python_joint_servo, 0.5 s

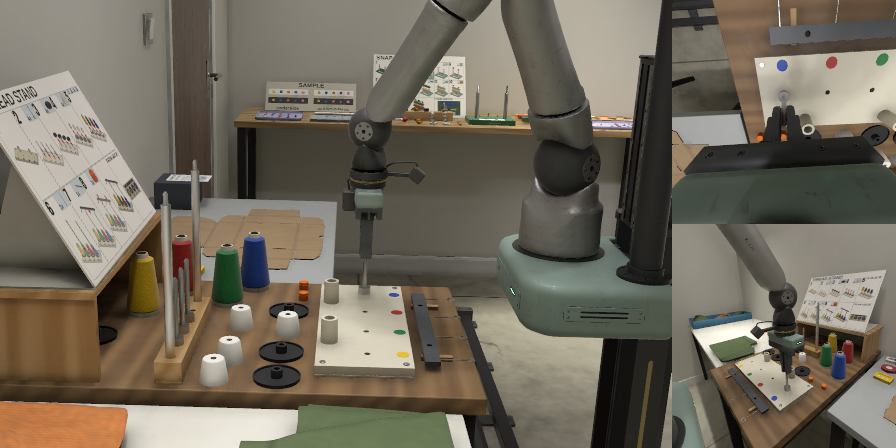R joints -39 21 -39 134 25 32 158, 395 26 902, 0 0 -100, -3 100 0, 7. Torso joints 518. Camera 442 1478 1353, 1 -96 -27, -100 -1 2
arm.servo_j([-0.677, 0.367, -0.674, 2.335, 0.442, 0.557, 2.765])
arm.gripper.move(0.007)
torso.move(0.518)

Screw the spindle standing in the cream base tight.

arm.servo_j([-0.697, 0.373, -0.697, 2.334, 0.458, 0.562, 2.846])
arm.gripper.move(0.022)
